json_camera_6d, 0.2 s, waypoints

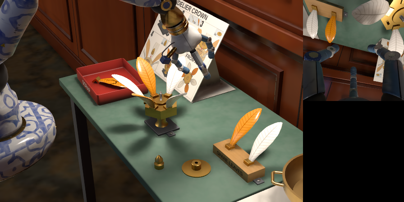R 144 -101 1474, 46 65 60, -25 -56 79, 80, tips 0 -48 147, 41 24 146, -41 24 146. Base. Camera 1694, -4 -87 -49
{"arm": {"position": [0.144, -0.101, 1.474], "rotation": [-0.852, 0.516, 0.090, -0.253, -0.556, 0.792], "gripper": 0.080, "thumb": [0.000, -0.048, 0.147], "index": [0.041, 0.024, 0.146], "middle": [-0.041, 0.024, 0.146]}, "base": [0.000, 0.000, 0.000]}

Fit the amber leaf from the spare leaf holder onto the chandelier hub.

{"arm": {"position": [0.178, -0.066, 1.452], "rotation": [-0.782, 0.619, 0.071, -0.326, -0.504, 0.800], "gripper": 0.080, "thumb": [0.000, -0.048, 0.147], "index": [0.041, 0.023, 0.146], "middle": [-0.042, 0.024, 0.146]}, "base": [0.000, 0.000, 0.000]}
